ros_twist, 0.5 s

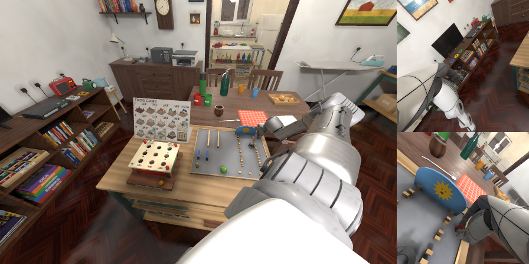R 339 -868 33, -6 -6 -100, 66 -75 0, 2, tips 16 37 134, 17 64 135, 6 47 76, -11 44 68. L 353 417 493, -1 0 -100, -97 -26 1, 104, tips 9 10 133, 25 -112 135, 6 -113 135, -11 -113 131. Base. Head -42 42. Camera 114 -57 719, 55 -50 -67, -67 -74 0

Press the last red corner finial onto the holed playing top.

right_twist: {linear: {x: 0.000, y: 0.000, z: 0.000}, angular: {x: 0.00, y: 0.00, z: 0.00}}
right_gripper: {position: 0.000}
right_thumb: {thumb_x: 0.000, thumb_y: 0.000, thumb_z: 0.000}
right_index: {index_x: 0.000, index_y: 0.000, index_z: 0.000}
right_middle: {middle_x: 0.000, middle_y: 0.001, middle_z: -0.008}
right_ring: {ring_x: 0.000, ring_y: -0.003, ring_z: -0.006}
left_twist: {linear: {x: 0.000, y: 0.000, z: 0.000}, angular: {x: 0.00, y: 0.00, z: 0.00}}
left_gripper: {position: 0.104}
left_thumb: {thumb_x: 0.000, thumb_y: 0.000, thumb_z: 0.000}
left_index: {index_x: 0.000, index_y: 0.000, index_z: 0.000}
left_middle: {middle_x: 0.000, middle_y: 0.000, middle_z: 0.000}
left_ring: {ring_x: 0.000, ring_y: 0.000, ring_z: 0.000}
cmd_vel: {linear: {x: 0.000, y: 0.000}, angular: {z: 0.000}}
head: {pan: 0.00, tilt: 0.00}
